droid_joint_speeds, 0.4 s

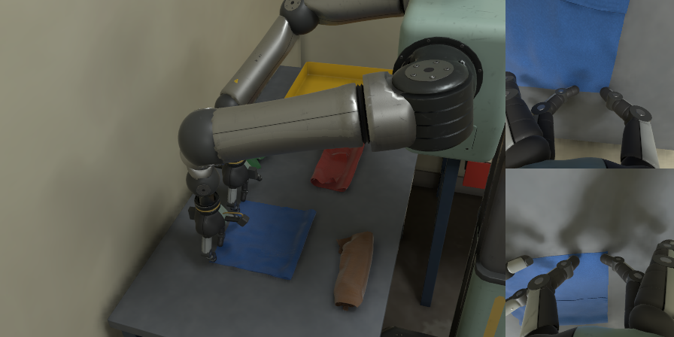R joints 80 7 -126 68 -52 2 -115, 548 -79 21, 1 -1 -100, 0 -100 1, 32, tips 0 -25 145, 23 100 132, 0 24 147, -23 103 129. L joints 81 14 -126 74 -48 2 65, 541 103 21, 0 -4 -100, -3 100 -4, 31, tips 0 25 145, 23 -102 129, 0 -24 146, -23 -102 129. Torso joints 872. Base. Camera 60 932 998, 32 -73 -61, -94 -35 -7

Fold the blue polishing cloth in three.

[-0.02, -0.02, -0.01, -0.05, 0.01, 0.02, -0.01, 0.75, 0.000, 0.000, 0.000, 0.000, 0.000, 0.000, 0.000, 0.000, 0.000, 0.000, 0.000, 0.000, -0.02, -0.01, 0.00, -0.04, 0.00, 0.01, 0.00, 0.75, 0.000, 0.000, 0.000, 0.000, 0.000, 0.000, 0.000, 0.000, 0.000, 0.000, 0.000, 0.000, 0.000, 0.000, 0.000, 0.000]
